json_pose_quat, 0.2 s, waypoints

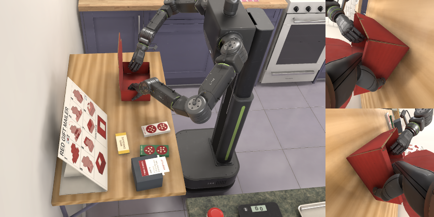R 495 -117 33, 49 -4 -87, 9 100 1, 13, tips 13 29 103, 17 54 104, 3 55 104, -11 53 102, -23 55 92. L 512 108 20, 51 6 -86, -2 100 5, 4, tips 12 -33 102, 18 -49 103, 3 -50 103, -10 -51 102, -23 -52 92. Base. Camera 564 1305 1200, -12 -68 -72, -99 12 5
{"right": {"position": [0.495, -0.117, 0.033], "rotation": [0.252, 0.044, 0.967, -0.009], "gripper": 0.013, "thumb": [0.013, 0.029, 0.103], "index": [0.017, 0.054, 0.104], "middle": [0.003, 0.055, 0.104], "ring": [-0.011, 0.053, 0.102], "little": [-0.023, 0.055, 0.092]}, "left": {"position": [0.512, 0.108, 0.020], "rotation": [0.267, -0.003, 0.963, 0.028], "gripper": 0.004, "thumb": [0.012, -0.033, 0.102], "index": [0.018, -0.049, 0.103], "middle": [0.003, -0.050, 0.103], "ring": [-0.010, -0.051, 0.102], "little": [-0.023, -0.052, 0.092]}, "base": [0.000, 0.000, 0.000]}

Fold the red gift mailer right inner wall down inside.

{"right": {"position": [0.496, -0.117, 0.033], "rotation": [0.252, 0.044, 0.967, -0.008], "gripper": 0.000, "thumb": [0.015, 0.048, 0.095], "index": [0.017, 0.043, 0.101], "middle": [0.004, 0.049, 0.103], "ring": [-0.010, 0.050, 0.101]}, "left": {"position": [0.511, 0.108, 0.016], "rotation": [0.265, -0.002, 0.964, 0.028], "gripper": 0.000, "thumb": [0.018, -0.053, 0.093], "index": [0.017, -0.041, 0.100], "middle": [0.004, -0.045, 0.100], "ring": [-0.010, -0.048, 0.101]}}
